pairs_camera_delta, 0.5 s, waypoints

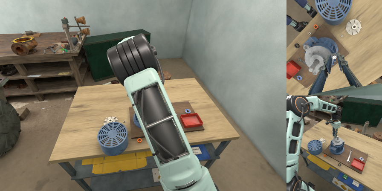R -40 17 802, 1 76 64, -94 -21 26, 22. Base. Head -7 40. Camera 710, 0 -76 -65

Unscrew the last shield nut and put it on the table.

position x=+1 y=+0 z=+0 rotation rx=+0.5 ry=+47.2 rz=+40.0 | head pan=+0.0 tilt=-0.1
